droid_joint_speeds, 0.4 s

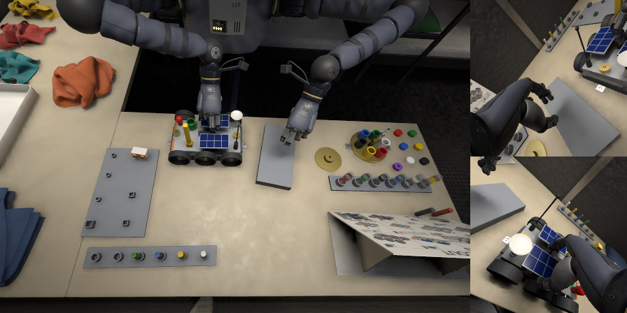R joints 110 19 -117 132 56 -78 120, 407 -35 101, -2 -1 -100, 100 1 -2, 53, tips 15 11 124, 24 80 125, 7 80 125, -10 43 56, -22 41 51. L joints 117 64 -123 127 67 -47 47, 479 210 134, 0 -1 -100, -91 42 0, 32, tips 15 -23 124, 24 -70 125, 6 -70 125, -10 -40 66, -21 -39 60. Torso joints 700. Base. Camera 883 -7 744, -46 6 -89, 1 100 6

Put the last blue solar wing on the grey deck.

[0.16, 0.06, 0.09, 0.03, 0.19, 0.03, -0.12, 0.33, -0.001, -0.012, 0.000, 0.000, 0.016, 0.000, 0.000, 0.019, 0.001, 0.000, -0.006, 0.007, 0.000, -0.003, 0.004, -0.01, 0.00, 0.00, 0.00, -0.01, 0.00, 0.01, 0.67, 0.000, 0.000, 0.000, 0.000, 0.000, 0.000, 0.000, 0.000, 0.000, 0.000, 0.000, 0.000, 0.000, 0.000, 0.000, 0.002, 0.000, 0.000, 0.000]
